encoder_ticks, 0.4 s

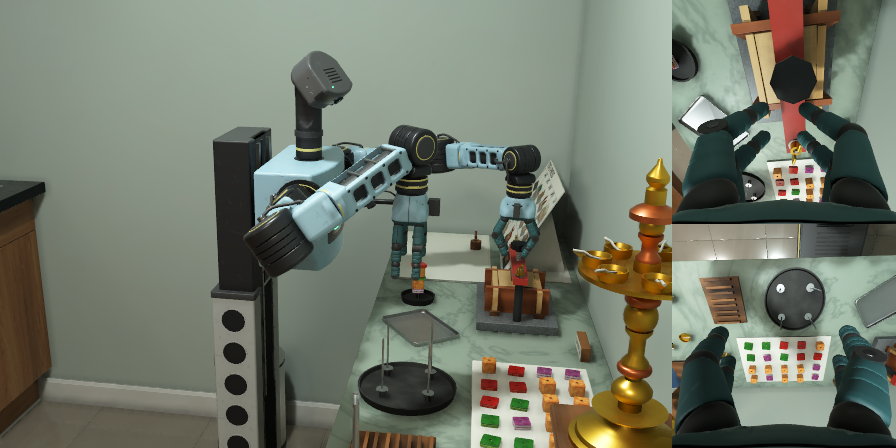R joints 134 84 -99 125 -65 115 137, 320 -329 294, 0 0 -100, 0 100 0, 112, tips 19 -66 131, 19 66 131, -19 66 131, -19 -66 131. L joints 95 27 -85 79 -88 98 47, 534 115 184, 0 0 -100, 99 -10 0, 30, tips 18 23 131, 19 -23 131, -19 -23 131, -19 23 131. Torso joints 651. Base. Camera 441 -1689 776, -18 94 -29, 98 19 0
3572,3007,924,3475,1314,3359,3603,112,19,-66,131,19,66,131,-19,66,131,-19,-66,131,3123,2357,1085,2949,1052,3165,2578,30,18,23,131,19,-23,131,-19,-23,131,-19,23,131,651,0,0,2048

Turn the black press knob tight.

3572,3007,924,3475,1314,3359,3603,112,19,-66,131,19,66,131,-19,66,131,-19,-66,131,3122,2363,1084,2936,1049,3164,2558,30,18,23,131,19,-23,131,-19,-24,131,-19,23,131,651,0,0,2048
